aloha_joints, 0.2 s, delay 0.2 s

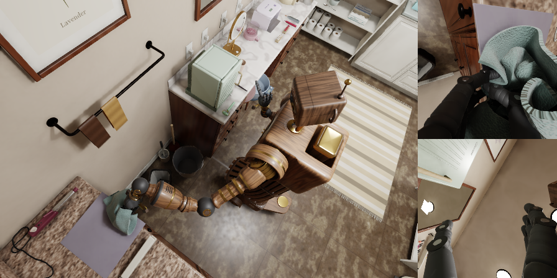R joints -40 16 136 13 58 -47, 314 -254 1057, 44 9 90, -75 58 31, 126, tips 0 -75 145, 23 74 147, 0 74 147, -23 74 147. L joints 32 59 72 23 -96 -123, 520 781 906, 9 52 -85, 14 84 53, 0, tips 0 0 141, 23 13 140, 0 -12 149, -23 -4 148. Torso joints 620. Camera 197 712 2105, 16 -40 -90, -82 -56 10
[0.565, 1.030, 1.259, 0.398, -1.673, -2.154, 0.00, 0.000, 0.000, 0.141, 0.023, 0.013, 0.140, 0.000, -0.012, 0.149, -0.023, -0.004, 0.148, -0.690, 0.284, 2.376, 0.222, 1.019, -0.812, 1.00, 0.000, -0.075, 0.145, 0.023, 0.074, 0.147, 0.000, 0.074, 0.147, -0.023, 0.074, 0.147, 0.620]

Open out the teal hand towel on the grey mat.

[0.663, 1.016, 1.141, 0.424, -1.691, -2.235, 0.00, 0.000, -0.021, 0.127, 0.023, 0.015, 0.139, 0.000, 0.013, 0.138, -0.023, 0.014, 0.138, -0.690, 0.284, 2.376, 0.222, 1.019, -0.812, 1.00, 0.000, -0.075, 0.145, 0.023, 0.074, 0.147, 0.000, 0.074, 0.147, -0.023, 0.074, 0.147, 0.620]
